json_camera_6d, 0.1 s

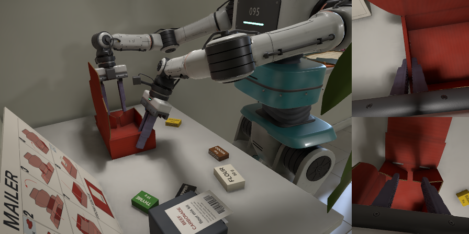R -232 -27 951, 13 96 25, 89 -22 40, 52. L -119 87 806, -38 90 21, -44 -38 81, 8. Base. Camera 1256, -2 -90 -43
{"right": {"position": [-0.232, -0.027, 0.951], "rotation": [-0.440, -0.173, 0.881, 0.889, -0.224, 0.400], "gripper": 0.052}, "left": {"position": [-0.119, 0.087, 0.806], "rotation": [-0.810, -0.217, -0.545, -0.444, -0.380, 0.812], "gripper": 0.008}, "base": [0.000, 0.000, 0.000]}

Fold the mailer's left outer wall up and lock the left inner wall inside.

{"right": {"position": [-0.239, -0.029, 0.963], "rotation": [-0.431, -0.187, 0.883, 0.895, -0.209, 0.393], "gripper": 0.052}, "left": {"position": [-0.119, 0.089, 0.806], "rotation": [-0.812, -0.210, -0.544, -0.445, -0.381, 0.811], "gripper": 0.006}, "base": [0.000, 0.000, 0.000]}
